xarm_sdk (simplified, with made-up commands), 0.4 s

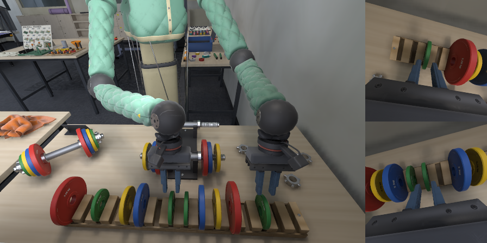R 931 -131 924, 33 -10 -94, -31 -95 0, 25. L 1014 120 926, 33 -11 -94, -32 -95 0, 25. Base. Camera 1212 -159 1365, -78 19 -59, 26 96 -3
right.set_servo_cartesian([931.4, -130.6, 924.3, -179.8, -20.0, -18.1])
right.set_gripper_position(193)
left.set_servo_cartesian([1013.8, 119.5, 925.9, -179.8, -20.2, -18.5])
left.set_gripper_position(192)
base.move(0.0, 0.0, 0.0)

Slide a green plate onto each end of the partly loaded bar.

right.set_servo_cartesian([939.6, -135.7, 898.1, -180.2, -19.6, -18.5])
left.set_servo_cartesian([1023.3, 115.3, 898.4, -179.8, -20.1, -18.4])
